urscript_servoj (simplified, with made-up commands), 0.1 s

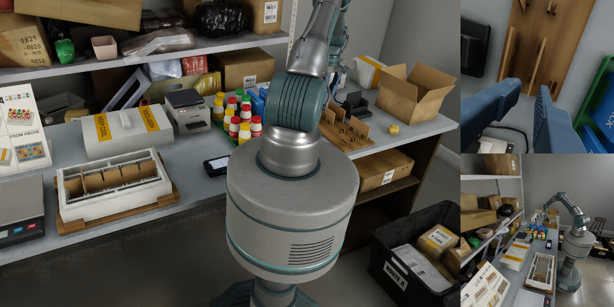R joints 37 57 72 1 51 -47, 573 -405 130, -1 2 -100, -17 98 2, 23. Torso joints 241. Base. Camera -651 340 790, 79 -21 -58, -25 -97 1
servoj([0.6432, 1.0035, 1.2646, 0.0127, 0.8834, -0.8255])
rq_move(190)
set_torso([0.241])
set_base([0.000, 0.000, 0.0000])

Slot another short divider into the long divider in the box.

servoj([0.6436, 1.0345, 1.2544, 0.0008, 0.8478, -0.8175])
set_base([0.000, 0.000, -0.0002])
